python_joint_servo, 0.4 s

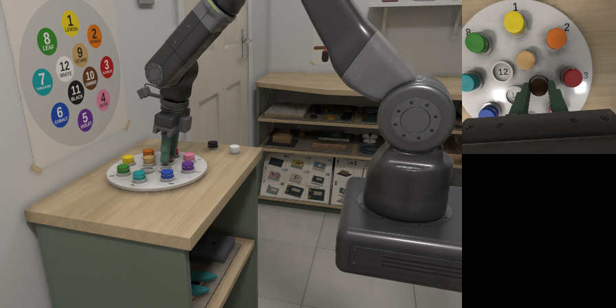R joints 4 47 86 2 36 -7, 609 -102 35, 20 0 -98, 3 -100 0, 28. Torso joints 425. Base. Camera 136 750 383, 32 -89 -34, -94 -33 -3
arm.servo_j([0.074, 0.816, 1.496, 0.029, 0.625, -0.130])
arm.gripper.move(0.028)
torso.move(0.425)
base.move(0.000, 0.000, 0.000)

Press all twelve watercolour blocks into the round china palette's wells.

arm.servo_j([0.076, 0.820, 1.489, 0.040, 0.636, -0.140])
arm.gripper.move(0.043)
